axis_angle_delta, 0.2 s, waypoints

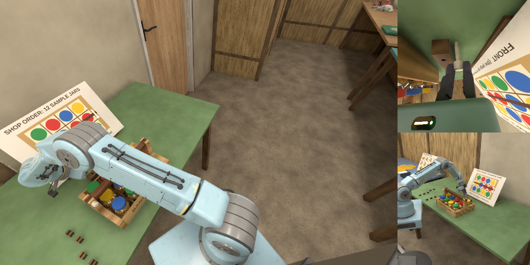R 627 347 58, 37 -36 -86, 71 71 0, 17. Base. Camera 5 140 752, 55 -38 -75, -57 -82 0

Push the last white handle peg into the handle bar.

position: 0.0 0.0 2.0; rotation: -0.06 0.95 0.29 0.3; gripper: 0.0
base: 0.0 0.0 0.0
